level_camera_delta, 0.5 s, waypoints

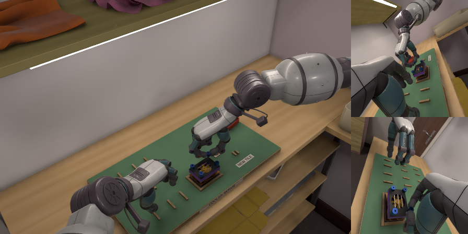R 74 724 701, -5 100 -1, -98 -5 -17, 1, tips 24 42 133, 27 70 136, 9 56 79. L -62 701 543, 17 94 30, -48 34 -81, 62, tips 21 -17 153, 34 -98 154, 9 -99 154. Base. Camera 799, -2 63 78, 100 3 0

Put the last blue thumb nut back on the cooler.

R500503500500500500499t501504499i501496498m500500500 L500500499t500501500i500500500m500500500 B500499500
